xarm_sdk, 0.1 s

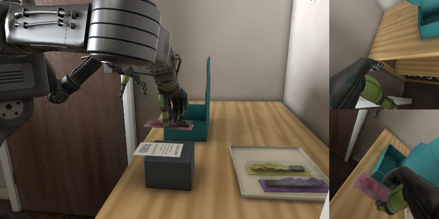R 420 -171 95, 1 -1 -100, 65 76 0, 42, tips 14 17 124, 21 74 125, 4 75 125, -12 74 122, -28 71 109. L 453 269 94, 0 0 -100, -100 0 0, 96, tips 15 12 123, 21 -106 124, 4 -106 125, -13 -107 122, -28 -104 102. Base. Camera 91 -846 347, 41 87 -28, 90 -43 -3
right.set_servo_cartesian([420.2, -171.4, 95.0, -179.8, 0.8, 139.8])
right.set_gripper_position(376)
right.move_thumb(14.3, 17.1, 124.1)
right.move_index(21.3, 74.5, 125.0)
right.move_middle(3.9, 74.6, 125.1)
right.move_ring(-12.3, 74.0, 122.1)
right.move_little(-27.7, 71.1, 109.4)
left.set_servo_cartesian([453.1, 269.4, 94.4, 179.9, 0.0, -90.0])
left.set_gripper_position(850)
left.move_thumb(15.0, 12.0, 123.1)
left.move_index(21.1, -105.6, 124.2)
left.move_middle(4.0, -106.2, 125.3)
left.move_ring(-12.6, -106.9, 121.5)
left.move_little(-28.2, -104.3, 102.2)
base.move(0.0, 0.0, 0.0)

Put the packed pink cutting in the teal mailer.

right.set_servo_cartesian([429.2, -154.7, 111.7, -179.8, 0.6, 131.2])
right.set_gripper_position(245)
right.move_thumb(14.2, 27.3, 122.8)
right.move_index(21.2, 69.4, 124.3)
right.move_middle(3.9, 72.4, 124.4)
right.move_ring(-12.7, 71.3, 121.2)
right.move_little(-27.6, 71.7, 109.4)
left.set_servo_cartesian([453.5, 269.8, 94.1, 179.9, 0.0, -90.0])
